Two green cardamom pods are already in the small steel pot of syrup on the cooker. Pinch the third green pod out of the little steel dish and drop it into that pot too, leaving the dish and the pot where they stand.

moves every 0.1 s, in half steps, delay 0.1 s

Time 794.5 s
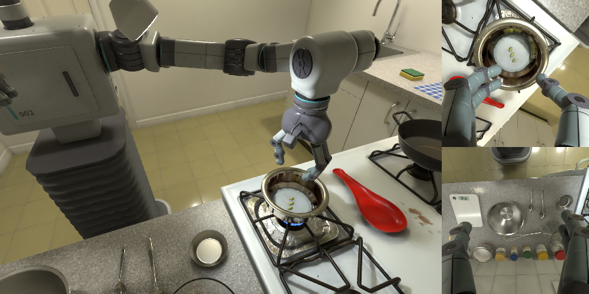C539 R410530313500600500595500533126t500425646i512574647m488574647e318488339 L536589343501600500425501566048t500537646i512472646m488472647e511557430

L437454552t500498500i500500501m500501500
L445470546t500499500i500499500m500499500
L456480533i500496501
L469488522
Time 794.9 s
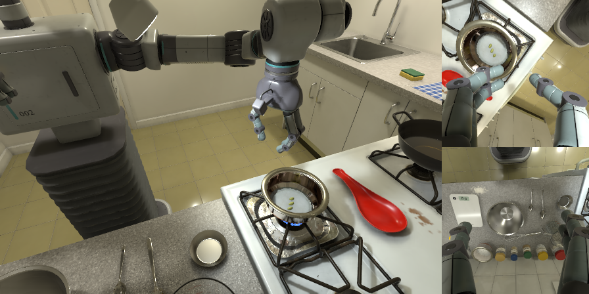C539 R410530313500600500595500533126t500425646i512574647m488574647e318488339 L524579354501600500425501566038t500530645i512474647m488475646e511554441

L482494513
L492496506
hold
hold
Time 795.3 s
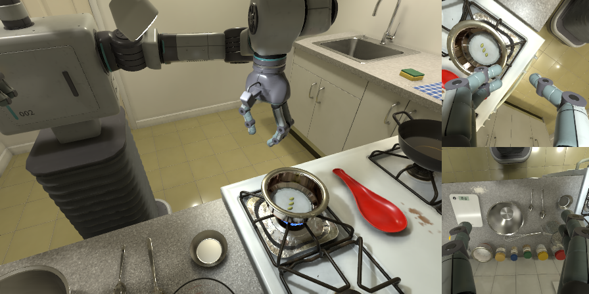C539 R410530313500600500595500533126t500425646i512574647m488574647e318488339 L520577357500600500425500566039t500529645i512473647m488473646e511553444

hold
hold
hold
hold
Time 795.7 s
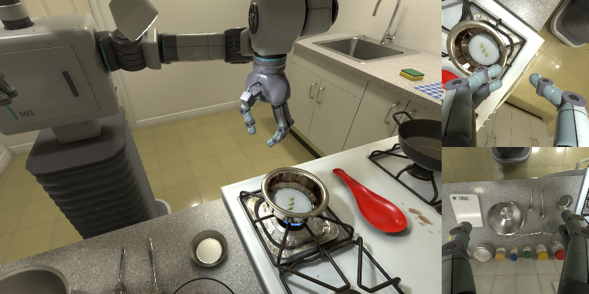C539 R410530313500600500595500533126t500425646i512574647m488574647e318488339 L520577357500600500425500566039t500529645i512473647m488473646e511553444

hold
hold
hold
hold
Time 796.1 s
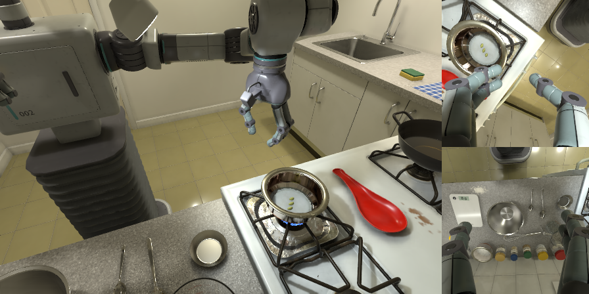C539 R410530313500600500595500533126t500425646i512574647m488574647e318488339 L520578357500600500425500566039t500529645i512473647m488473646e511553444

hold
hold
hold
hold
